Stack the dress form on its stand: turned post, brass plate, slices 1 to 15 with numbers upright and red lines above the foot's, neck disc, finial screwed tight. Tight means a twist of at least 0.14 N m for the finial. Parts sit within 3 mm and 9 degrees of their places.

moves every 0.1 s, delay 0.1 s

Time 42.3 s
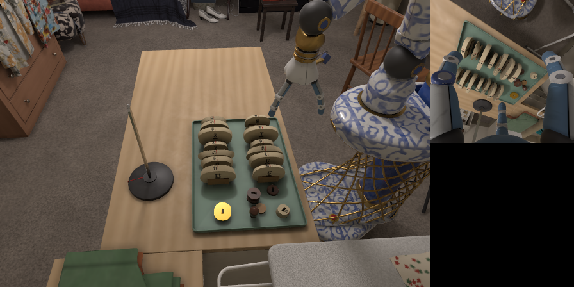C549 R556640412500600500505500400142t500418647i571541647m429541647e627546437

hold
R500497500
R500491500e500491500
R500483500e500482500
R500476500e500478500
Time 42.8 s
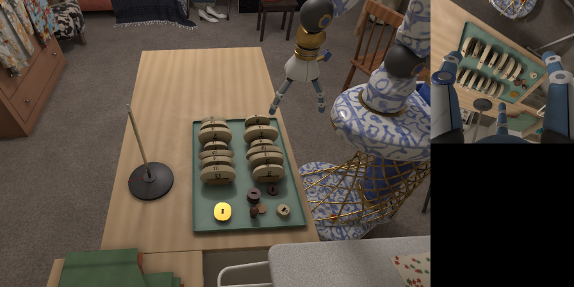C549 R556635412500600500505500400142t500418647i571541647m429541647e627542438

R500475500e501479501
R500477500e501479500
R500479500e500479500
R500480500e500479500
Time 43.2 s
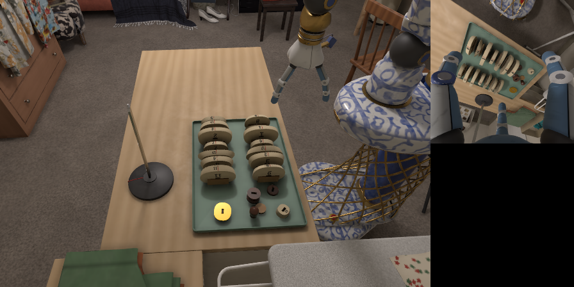C549 R556624412500600500505500400142t500418647i571541647m429541647e627533438

R500484501e498480499
Re498487499
hold
hold
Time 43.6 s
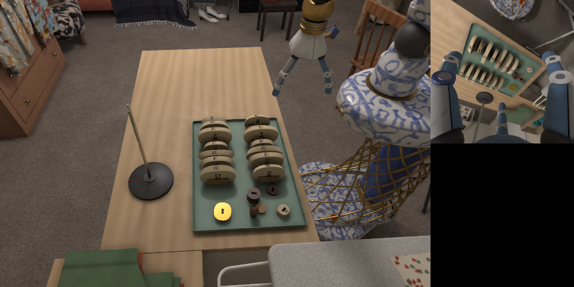C549 R556622412500600500505500400142t500418647i571541647m429541647e626527437

hold
hold
hold
B504501500
B511504500
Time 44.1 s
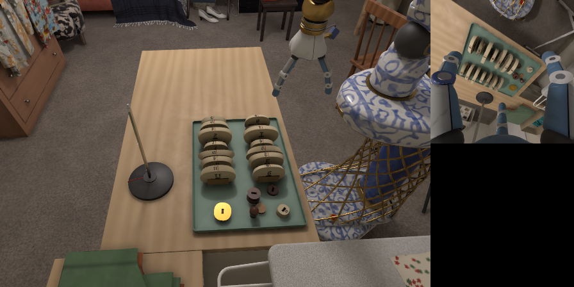C549 R556622412500600500505500400142t500418647i571541647m429541647e626528437

B519507501
B526509501
B532511501
B538513501
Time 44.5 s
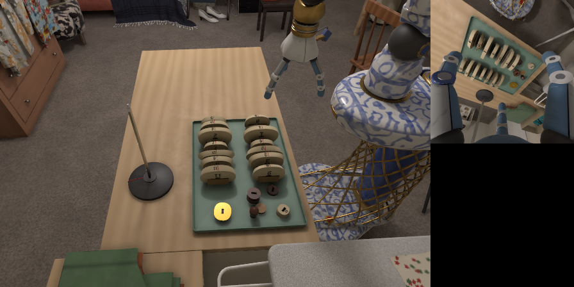C549 R545621408500600500505500400142t500418647i571541647m429541647e615528433

R499500499 B541514502
B543515502
B542515501
B540514501
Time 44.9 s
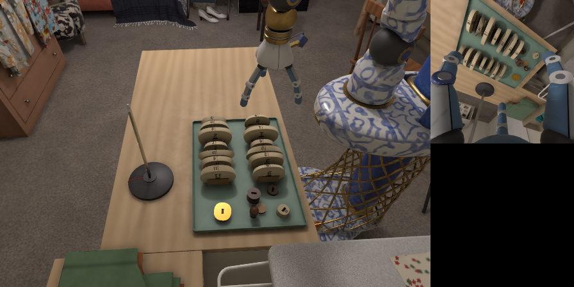C549 R527622400500600500505500400142t500418647i571541647m429541647e598528425

B536513502
B531511502
B524509501
B517506500
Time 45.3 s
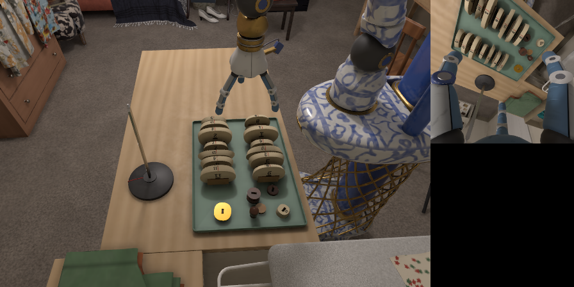C549 R515622394500600501506500400142t500418647i571541647m429541647e584528419

B508503500
hold
hold
hold
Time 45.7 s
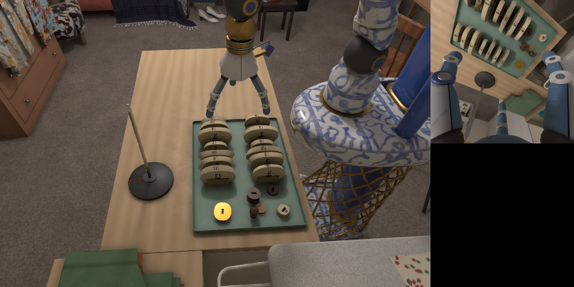C549 R512621392500600500506500400142t500418647i571541647m429541647e582528418

hold
hold
R504505496500505500500t500501500i499500500m501500500
R508513491500512500500t500507500i494497500m506497500
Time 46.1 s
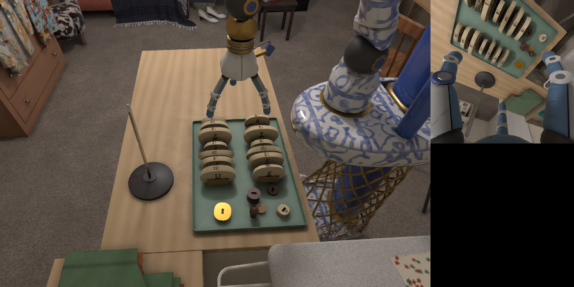C549 R513622392500600500503500400142t500418647i571541647m429541647e582528418

R515523485500520500500t500512500i490494500m510494500
R522532479500528500500t500511500i491494500m509494500
R526537475500533500500t500509499i491495499m509495499
R527540473500536500500t500506500i491495500m509495500
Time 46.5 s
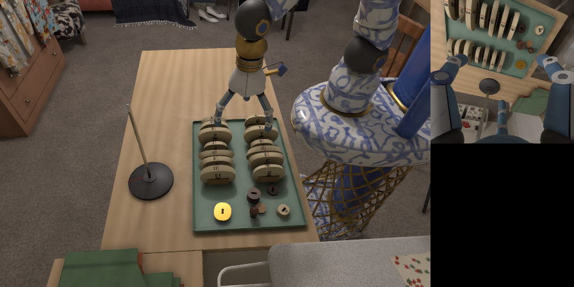C549 R521636383500600501464501407121t500431647i559534647m441534647e581528415

R527540472499537500500t500505500i490495500m510495500
R527540472499537500500t500505500i490494500m510494500
R528541472500537500500t500507500i490494500m510494500
R528541472500537500500t500508500i490494500m510494500
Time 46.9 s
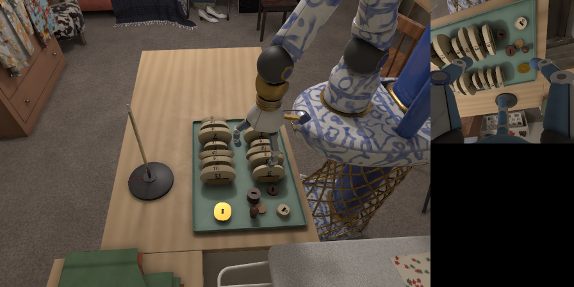C549 R532651373500600501424501434101t500437647i549528647m451528647e577532404

R528541472499537500500t500508500i490494500m510494500
R527541473499536500500t500508500i490494500m510494500
R524541475499534501500t500508500i490494500m510494500
R521538478499528501500t500509500i495497500m505497500
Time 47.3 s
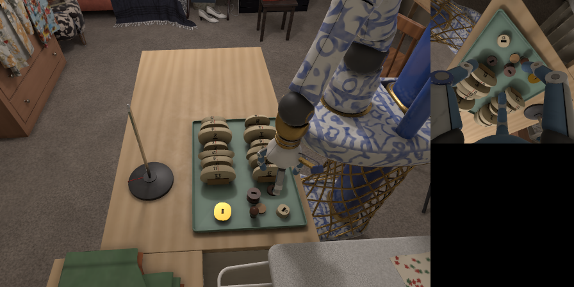C549 R545672359500600501401500490073t500449647i536521647m464521647e575539388

R514533486499519500500t500510500i495497500m505497500
R507527492499511500500t500512500i496498500m504498500
R503518497t500501500i498499500m502499500
R501510499t500509498i486492496m514492496
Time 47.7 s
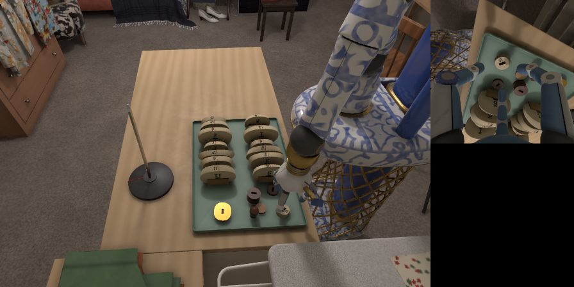C549 R549683355500600501400500509059t500460647i531518647m469518647e573547378

Rt500503500i499500500m501499500
Rt500505500
Rt500502501
hold
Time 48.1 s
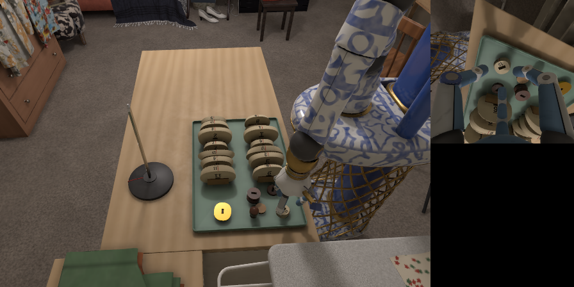C549 R549685355500600501400500509052t500464647i529517647m471517647e572547378

Rt500501500i501500500m499501500
R500499500500494500500
R500497500500486500500
R500495500500476500500
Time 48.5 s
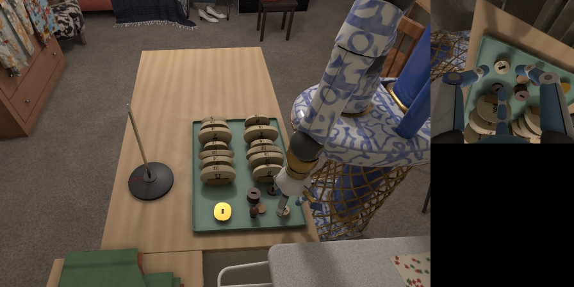C549 R549685355500600501400500502053t500465647i530517647m470517647e572547378

R500493500500467500500
R500492500500460500500
R500491500500457500500
R500491500500457499500
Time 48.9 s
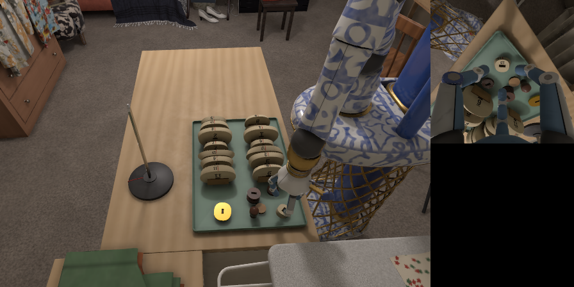C549 R549681355500600501417500445053t500465647i530517647m470517647e570545383

R500492499500457499500
R500496499500461500500
R500500500500466500500
R500508500500476500500
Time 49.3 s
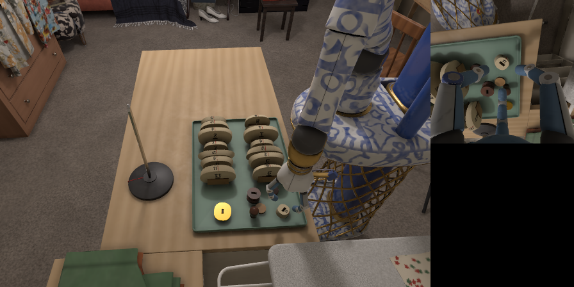C549 R549679355500600501457501410053t500465647i530517647m470517647e566544387

R500514500500487500500
R501512500500495500500
R501508500
R500504500
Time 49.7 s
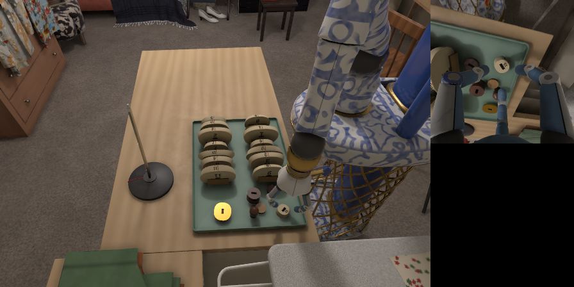C549 R549684355500600501474501403053t500465647i530517647m470517647e564547385

hold
hold
hold
R500504501
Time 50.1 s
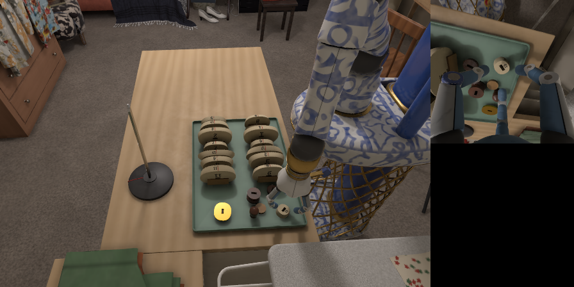C549 R549685355500600501474501404053t500465647i530517647m470517647e563548384

R500510501
R500515500
R500518500
R500518500
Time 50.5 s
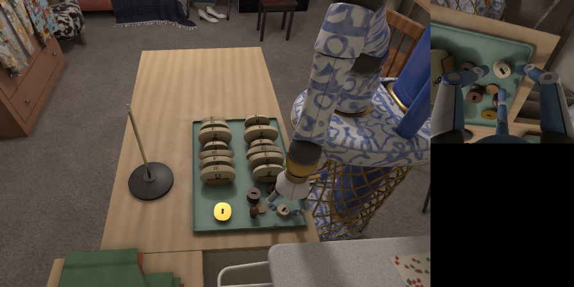C549 R549691355500600501473501404053t500465647i530517647m470517647e562552380

R500516500
R500511500
R500507500
hold
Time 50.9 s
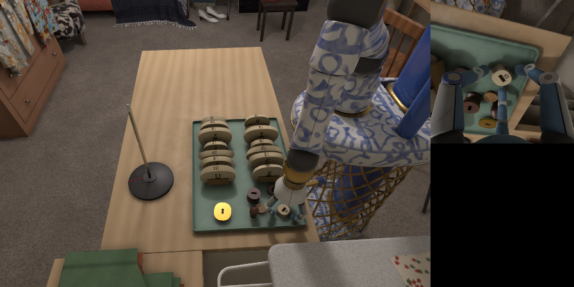C549 R549696355500600501473501404053t500465647i530517647m470517647e560556377

hold
R500500500
hold
Rt500503500i497499500m503498500
Rt500508500i492496500m507496500
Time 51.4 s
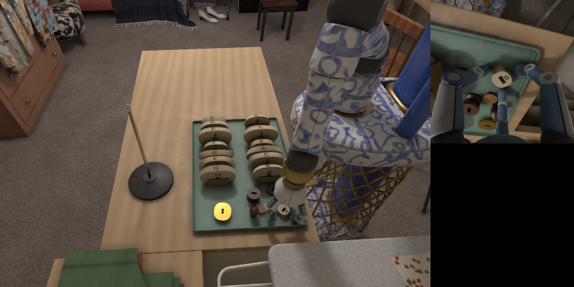C549 R549696355500600501473501404052t500466647i530517647m470517647e560556377

Rt500512500i489494500m511494500
Rt500512500i489494500m511494500
Rt500506500i495497500m505497500
Rt500503498i495497497m505496497
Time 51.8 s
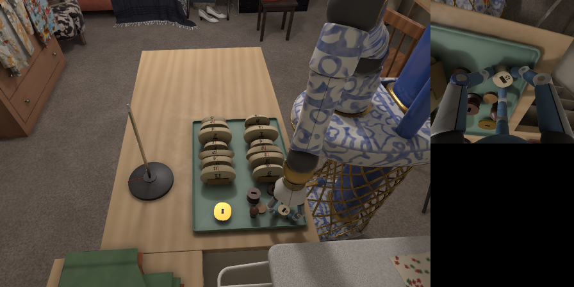C549 R549696355500600501473501404034t500475648i522513648m478513648e560556377

Rt500507496i489493494m511493494
Rt500512494i484491491m516490491
R500499500i486492492m515491492
R500495500i486492493
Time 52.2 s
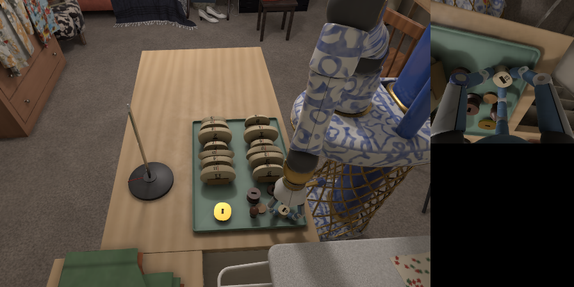C549 R549696355500600501473501404031t500476646i520511646m479512646e560556377

R500490501i487493494m514492493
R498481502500501500500
R493474504500504500500
R481471510500510500500
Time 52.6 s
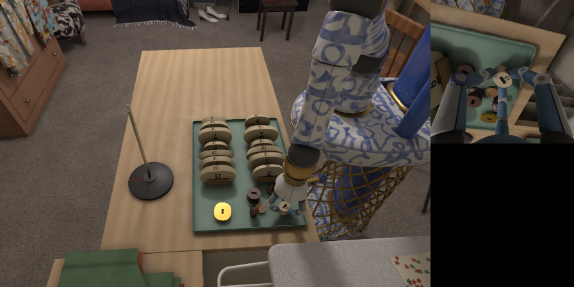C549 R547687356500600501469500405031t500476646i520511645m479512646e562550382

R469472516501515500500
R459475521501520500500
R454479524501524501500
R452482526501525501500e493496517
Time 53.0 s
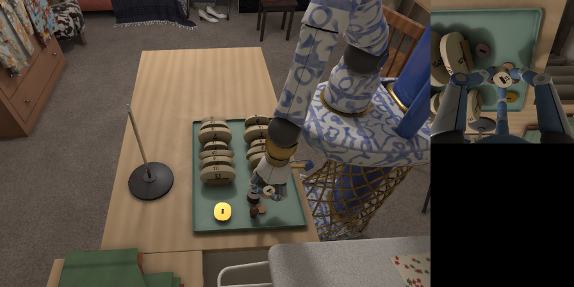C549 R529677365499600502441501420031t500476646i520511645m479512646e559545394

R451483528501525501500e492498515
R451486529501525500500e489501515
R451488531501525500500
R452491532500524501500
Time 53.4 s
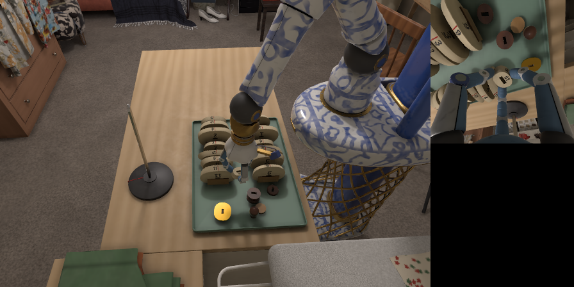C549 R507671378500600503415502447031t500476646i520511645m479512646e554545401

R453494534500524501500
R455498537500523501500
R456502538500522501500
R458506539500521501500
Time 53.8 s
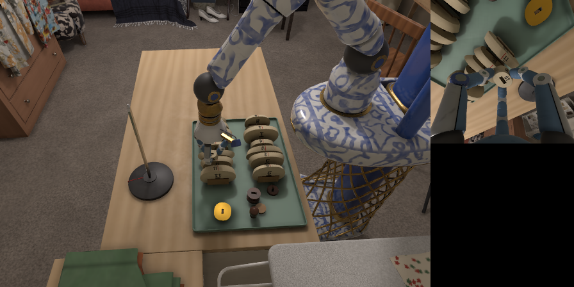C549 R490670392501600502403501476031t500476646i520511645m479512646e546550407

R460510541500520501500
R463515541500519501500
R465518542499518501500
R467521543499516501500i488492494
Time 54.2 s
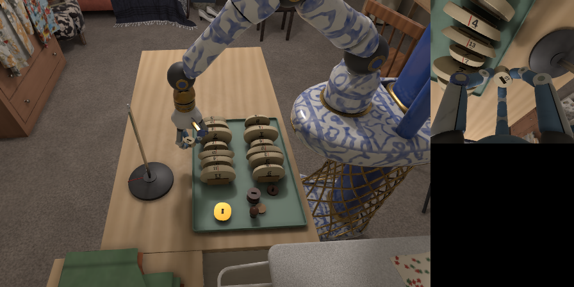C549 R473676410501600502400501505031t500476646i520511645m479512646e535561413

R469523543499515501500
R474526536499513501500
R481527527499510501500
R489526516500505501500
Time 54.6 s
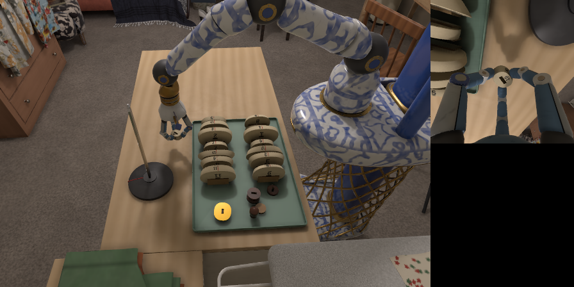C549 R462687426502600500403502524031t500476646i520511645m479512646e526575421

R495523507500502501500
R498515502
R500507500
R500503499
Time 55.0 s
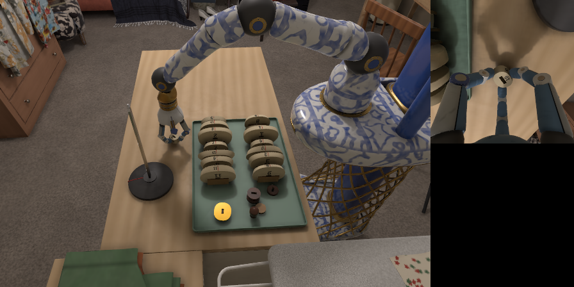C549 R461694428501600500404501526031t500476646i520511645m479512646e523580422

hold
hold
hold
R501501500
R501504500
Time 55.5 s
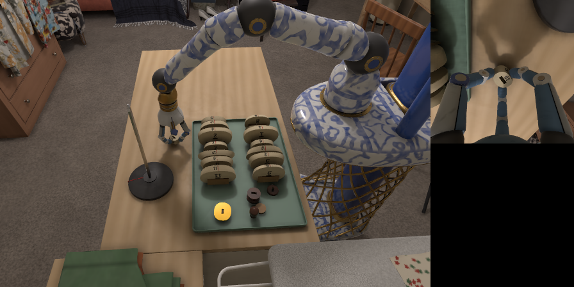C549 R461695428501600500403501526031t500476646i520511645m479512646e523581422

R500506500
R500506500
R500504500
R500503500
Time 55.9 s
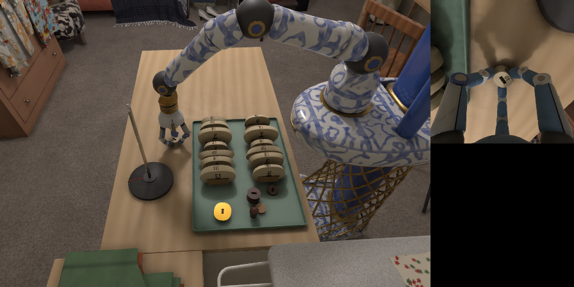C549 R461697428501600500403501526031t500476646i520511645m479512646e523582422

Rt500512495i488493495m513491493
hold
hold
Rt500506497i494496497m507495497
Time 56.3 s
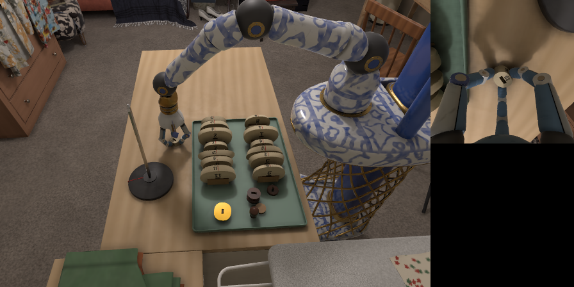C549 R461698428501600500403501526031t500476646i520511646m479512646e523583422

Rt500499500i499500500m500500501
Ri501500500m499501500
Rt500499500i501501500m499501500
Rt500498500i502501500m499501499
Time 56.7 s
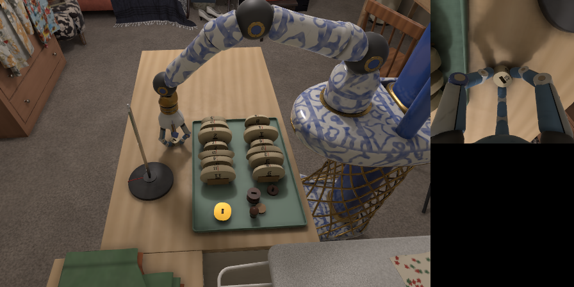C549 R461698428501600500403501526035t500474646i522512646m477513646e523583422

Rt500498500m498501500
Rt500495500i505503500m496502500
Rm496502500
Rm497502500
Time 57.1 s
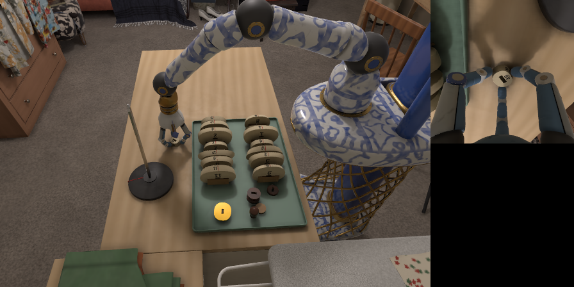C549 R461698428501600500403501526043t500470646i526514646m474515646e523583422

hold
R500498500
R500496500
R501490500
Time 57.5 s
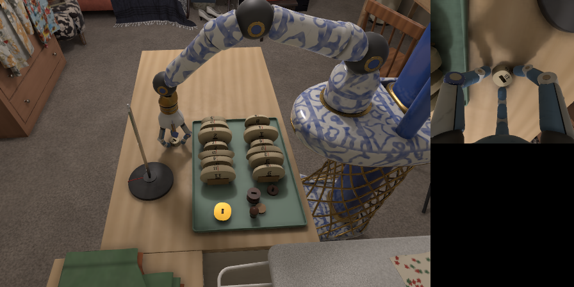C549 R461697428501600500403501526046t500469646i527515646m473516646e523582422

R501482499
R506475495
R514469490500499500500
R523465483500498500500
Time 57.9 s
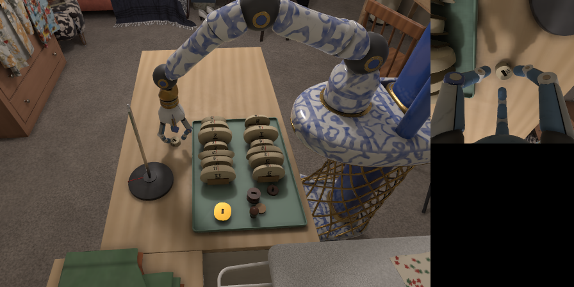C549 R464687426500600500403500525046t500469646i527515646m473516646e527573421

R531464476500497500500
R536464471501496499500
R539466470501495499500
R541469469500494499500
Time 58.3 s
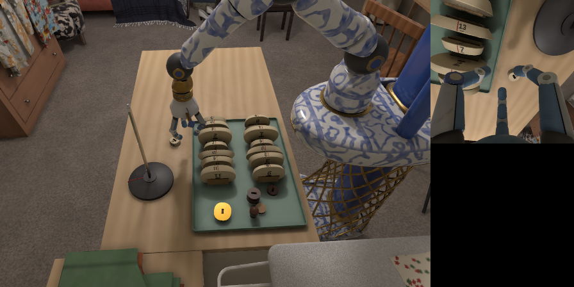C549 R478671414499600501402499520046t500469646i527515646m473516646e540554415

R543472468500493499500
R545477468500491499500
R546482467500489498500
R548489468500487498500
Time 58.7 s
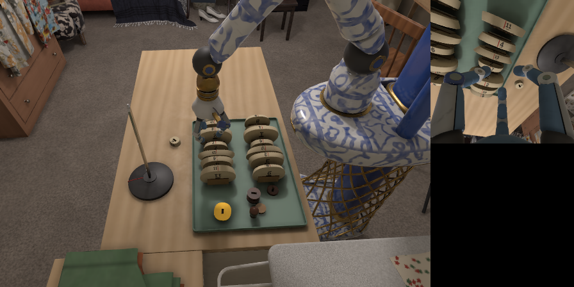C549 R500661398500600500400500504046t500469646i527515646m473516646e555541411

R549497468500485499500
R550505468500483499500
R549512470500481499500
R548518471500479499500
